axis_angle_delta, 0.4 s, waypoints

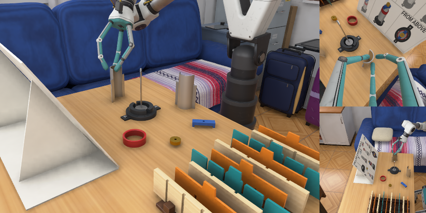R 491 -176 102, 49 32 -81, 33 -93 -17, 22, tips 0 -18 200, 15 8 199, -15 9 199. Camera 946 563 391, -60 -67 -44, -75 66 2

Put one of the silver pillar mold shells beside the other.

position: 0.0 0.0 0.0; rotation: 0.60 -0.33 0.73 0.7; gripper: 0.9; thumb: 0.0 0.9 0.0; index: -0.6 -0.3 0.0; middle: 0.6 -0.3 0.0
